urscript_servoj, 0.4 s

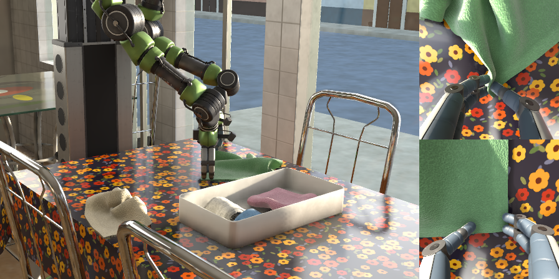R joints -41 33 22 41 -72 56, 392 145 798, 1 0 -100, 83 -56 0, 46, tips 0 -32 145, 12 31 147, -12 31 146. L joints 35 -24 94 34 -92 56, 244 259 812, -1 0 -100, 10 -99 0, 0, tips 0 10 144, 12 -6 147, -12 -5 147. Torso joints 804. Base. Camera 1882 -880 1391, -79 55 -26, 57 82 2
servoj([-0.7236, 0.5683, 0.3879, 0.7131, -1.2488, 0.9802]) # right
rq_move(163) # right
set_thumb([0.000, -0.032, 0.145]) # right
set_index([0.012, 0.031, 0.147]) # right
set_middle([-0.012, 0.031, 0.146]) # right
servoj([0.6047, -0.4187, 1.6410, 0.5985, -1.6048, 0.9732]) # left
rq_move(255) # left
set_thumb([0.000, 0.010, 0.144]) # left
set_index([0.012, -0.006, 0.147]) # left
set_middle([-0.012, -0.005, 0.147]) # left
set_torso([0.804])
set_base([0.000, 0.000, 0.0000])

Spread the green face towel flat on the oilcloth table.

servoj([-0.7252, 0.5825, 0.3553, 0.7190, -1.2370, 0.9688]) # right
rq_move(183) # right
set_thumb([0.000, -0.027, 0.146]) # right
set_index([0.012, 0.026, 0.147]) # right
set_middle([-0.012, 0.026, 0.147]) # right
servoj([0.6036, -0.4174, 1.6406, 0.5986, -1.6060, 0.9744]) # left
set_thumb([0.000, -0.015, 0.130]) # left
set_index([0.012, 0.015, 0.135]) # left
set_middle([-0.012, 0.017, 0.134]) # left
set_base([0.000, 0.000, -0.0001])
